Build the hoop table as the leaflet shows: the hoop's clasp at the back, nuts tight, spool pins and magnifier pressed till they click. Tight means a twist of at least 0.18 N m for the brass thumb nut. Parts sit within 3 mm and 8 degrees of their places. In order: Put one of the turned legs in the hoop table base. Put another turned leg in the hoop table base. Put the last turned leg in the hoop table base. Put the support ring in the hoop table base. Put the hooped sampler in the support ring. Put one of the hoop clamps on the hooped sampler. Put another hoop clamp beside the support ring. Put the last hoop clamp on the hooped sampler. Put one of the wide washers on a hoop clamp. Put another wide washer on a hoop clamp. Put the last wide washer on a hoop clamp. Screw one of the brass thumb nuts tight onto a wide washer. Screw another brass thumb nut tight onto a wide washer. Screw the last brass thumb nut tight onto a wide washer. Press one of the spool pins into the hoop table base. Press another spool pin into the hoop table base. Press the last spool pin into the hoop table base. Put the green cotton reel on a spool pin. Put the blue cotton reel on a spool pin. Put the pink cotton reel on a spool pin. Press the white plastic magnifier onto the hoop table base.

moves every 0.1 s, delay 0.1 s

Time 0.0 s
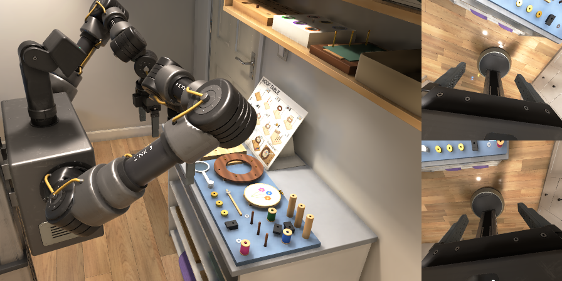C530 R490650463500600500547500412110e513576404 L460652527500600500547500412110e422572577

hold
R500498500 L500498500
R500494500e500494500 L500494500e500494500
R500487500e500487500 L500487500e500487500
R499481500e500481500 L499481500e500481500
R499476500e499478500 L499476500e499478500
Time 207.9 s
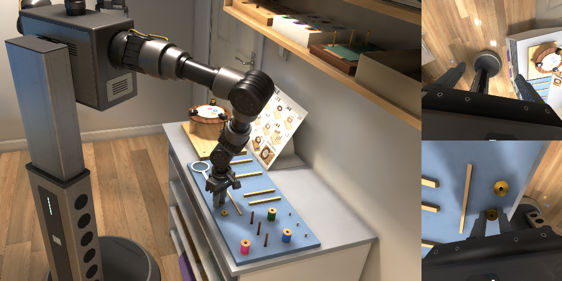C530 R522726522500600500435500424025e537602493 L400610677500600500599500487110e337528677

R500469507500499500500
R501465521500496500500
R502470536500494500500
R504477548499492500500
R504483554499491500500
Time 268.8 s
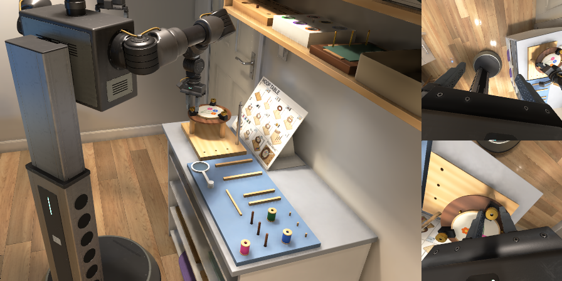C530 R491694654500600500407500536035e515586612 L400610677500600500599500487110e337528677

R500499500500442501500
R500501500500444501500e500502500
R500500501500443500500e500503500
R500500499500443500500
R500499500500443500500e500499500
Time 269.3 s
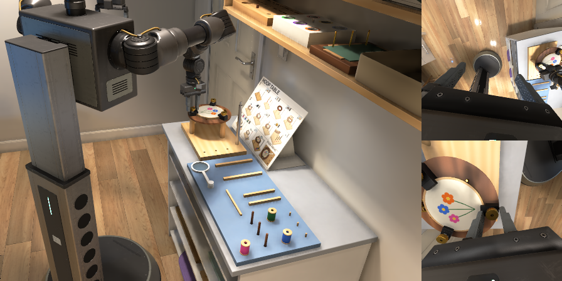C530 R491694653500600499421500439035e515587612 L400610677500600500599500487110e337528677

R500500500500443500500e502500499
R500501500500443500500e502503499
R500500500500443500500
R500500500500447500500
R500499500500466500500
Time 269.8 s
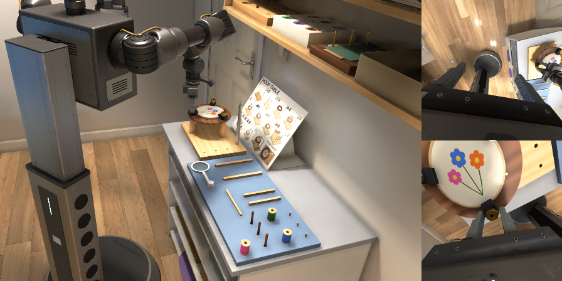C530 R491694653500600500512500401035e515586612 L400610677500600500599500487110e337528677

R499500500500487500500
R500499500
hold
hold
hold
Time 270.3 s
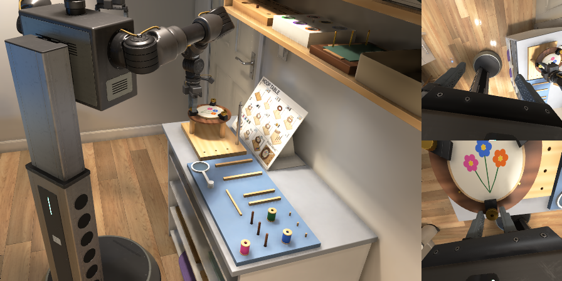C530 R491694653501600500542500409035e514584613 L400610677500600500599500487110e337528677

R500500500500500500465
hold
hold
hold
R500500500500504500500
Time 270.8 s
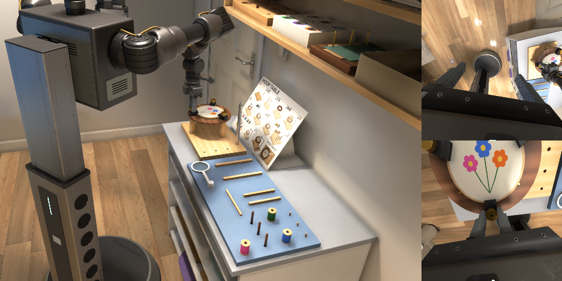C530 R491694653501600500542500409025e514584613 L400610677500600500599500487110e337528677

R500500500500523500500
R500500500500544500500
R500500500500554500500
R500500500500556500500
R500500500500557500500
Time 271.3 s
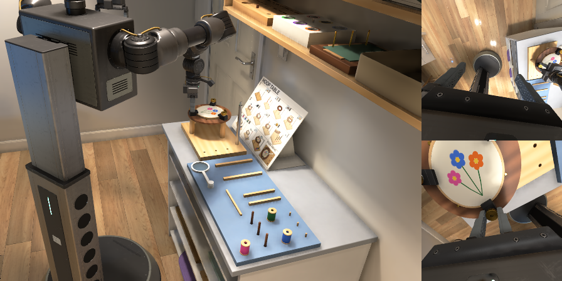C530 R491694653500600500491500400025e516588611 L400610677500600500599500487110e337528677

R500500501500557500500
R500500501500557500500
R500500501501557500500
R500500501501556500500
R500500501500557500500
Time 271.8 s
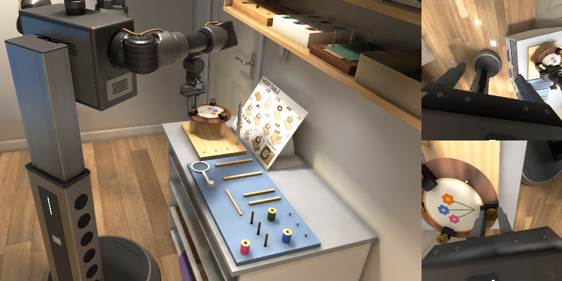C530 R491694653500600499410500457025e519596608 L400610677500600500599500487110e337528677

R500500501500557500500
R500500501500557500500e502509497
R501500501500557500500e501503499
R501500501500557499500e500502500
R501500501500556499500e500497499
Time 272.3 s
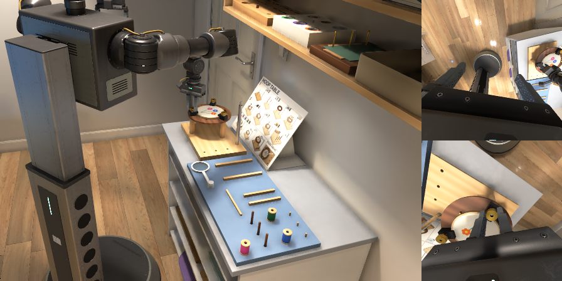C530 R490694653499600500417500555025e521601607 L400610677500600500599500487110e337528677

R501500501500557499500e499498501
R501500501500557500500e500500500
R501500501500557500500e500499500
R502500501500557500500
R502500500500557500500e500499501
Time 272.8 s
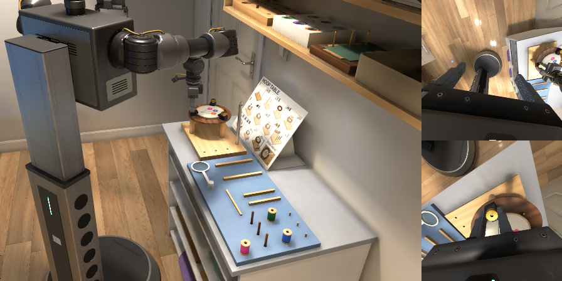C530 R490694653499600500504500600025e521601607 L399610677500600500599500487110e337528677

R502500500500557500500
R501500500500557500500e499497502
R501500500499557500500
R501500500499556500500e499499501
R501500500500557500500e499498502
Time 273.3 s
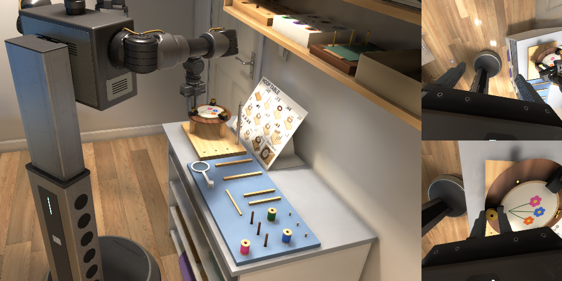C530 R490694653500600501588500548025e521601607 L400610677500600500599500487110e337528677

R501500500500553500500
R501500500500533500500
R501500500500513500500
hold
hold
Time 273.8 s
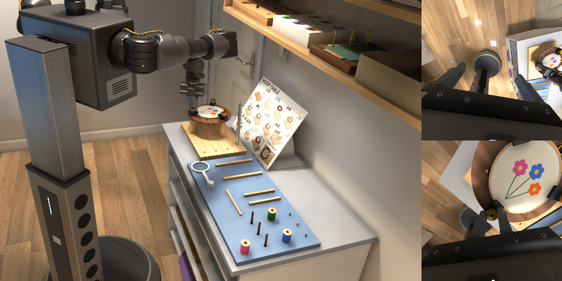C530 R490694654500600500598500479025e521602606 L400610677500600500599500487110e337528677

hold
R500500500500500500510
hold
hold
R500500499
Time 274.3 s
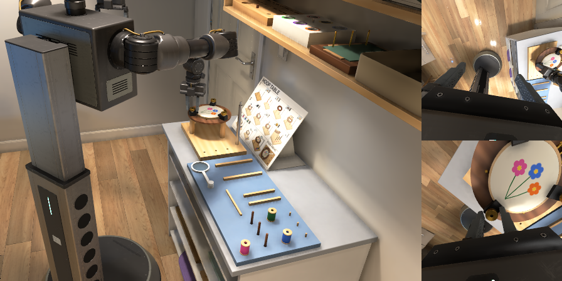C530 R491694654500600500598500478035e521602606 L400610677500600500599500487110e337528677

R500500499500487500500
R500500500500465500500
R500500500500449500500e498486503
R500500500500444500500
R499499500500444500500
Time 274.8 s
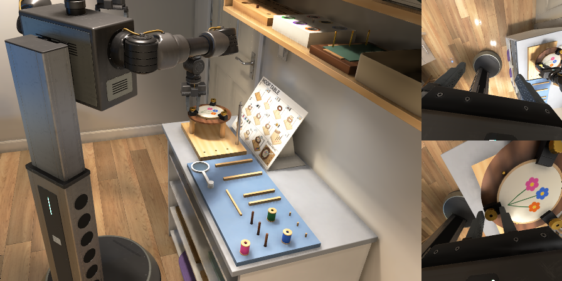C530 R491694653500600500595500530035e520600607 L400610677500600500599500487110e337528677

R499500500500444500500
R500500500500444500500
R500500499500444500500e497485505
R500499499500443500500
R500499500500443500500
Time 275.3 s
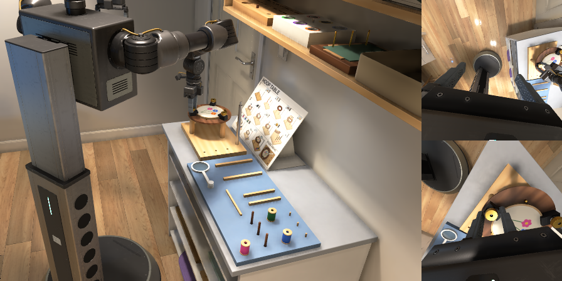C530 R491695653500600500523500597035e519594609 L400610677500600500599500487110e337528677

R500500500500444500500
R500500500500443500500e492486506
R500499500500444500500e496491503
R500499500500444500500
R500500500500444500500e499500501
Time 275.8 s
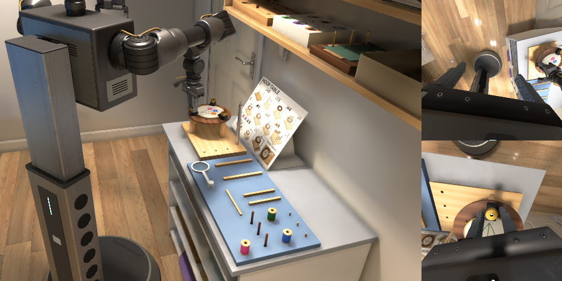C530 R490694653500600500429500570035e516587611 L400610677500600500599500487110e337528677

R500500500500444500500
R500500499500444501500e501502499
R500500500500444501500
R500501499500444500500e500502500
R500499500501443500500e500501500
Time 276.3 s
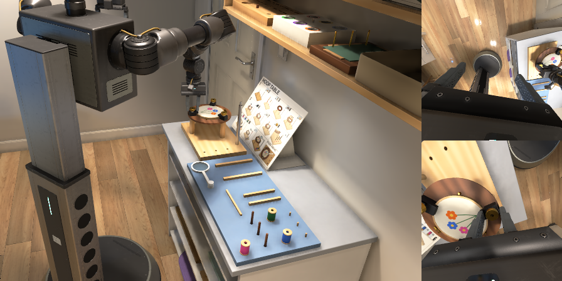C530 R491694653500600499403500476035e515587612 L400610677500600500599500487110e337528677

R500500500500443500500e503502498
R500500500500444500500e500503500
R500500500500444500500
R500499500500444500500e500499500
R500500500500444500500
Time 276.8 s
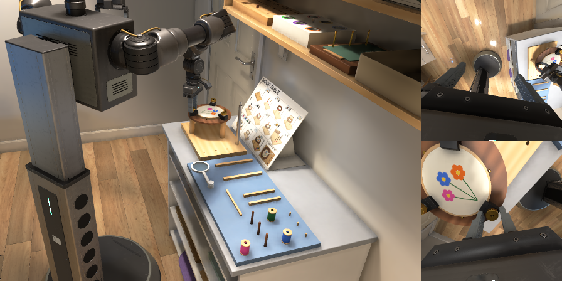C530 R491694654500600500471500404035e515587612 L400610677500600500599500487110e337528677

R500500500500444500500
R500499500500455500500
R500500500500477500500
R500500500
hold
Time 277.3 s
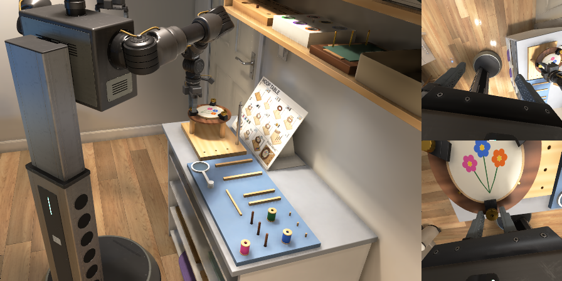C530 R491694654501600500540500409035e514584613 L399610677500600500599500487110e337528677

hold
R500500500500500500465
hold
hold
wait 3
R500500500500513500500
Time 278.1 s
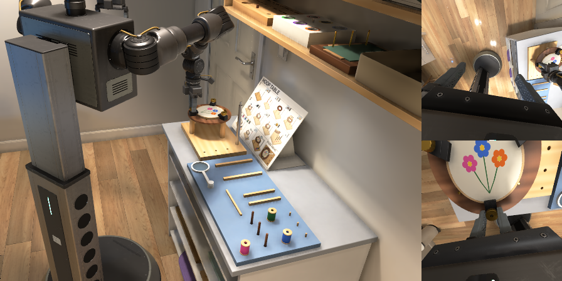C530 R491694653501600500540500409024e513584613 L400610677500600500599500487110e337528677

R500500500500535500500
R500500500500550500500
R500500500500556500500
R500500500500557500500
R500500501500556500500
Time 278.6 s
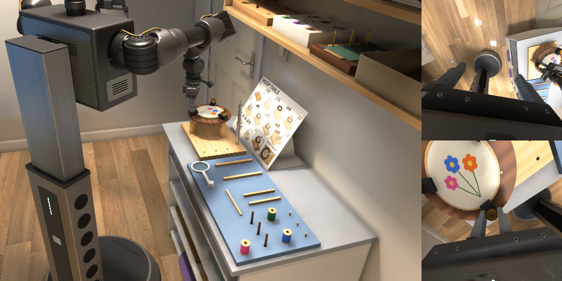C530 R491694653501600500479500402024e516588611 L400610677500600500599500487110e337528677

R500500501500557500500
R500500501501557500500
R500500501501556500500
R500500501501557500500
R500500501500557500500
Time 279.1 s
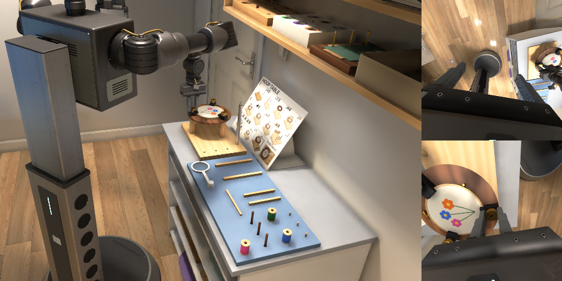C530 R491694653500600499405500468024e519596608 L400610677500600500599500487110e337528677

R500500501500556500500
R501500501500557500500e502509497
R501500501500557500500e501502499
R501500501500557499500e499500501
R501500501500556499500e499501501
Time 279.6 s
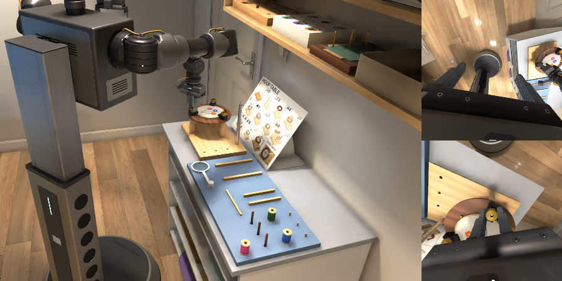C530 R490695653499600500424500565024e521601607 L399610677500600500599500487110e337528677

R501500501500556500500e500499500
R501500501500557500500
R501500501500557499500e499499501
R501500501500557499500
R501500500500557500500e500495501
